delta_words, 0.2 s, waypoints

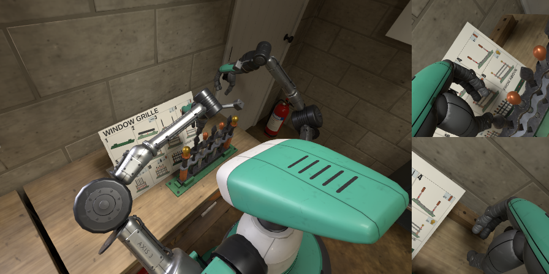R 143 489 755, -1 100 -1, -72 0 69, 25, tips 15 27 125, 23 67 125, 6 67 125, -10 40 66, -22 39 60. L 48 536 561, 2 100 1, 25 0 -97, 24, tips 15 -28 124, 24 -67 125, 7 -67 126, -10 -40 66, -22 -39 59. Base. Camera 815, 11 71 69, 99 -15 0

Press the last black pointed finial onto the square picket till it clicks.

R away 1 close 1t500500500i500500500m500500500r500500499l500500499 L down 12 near 2 tipaway 0 open 1t500501500i500500500m500499500r500500500l500500500 B500500500
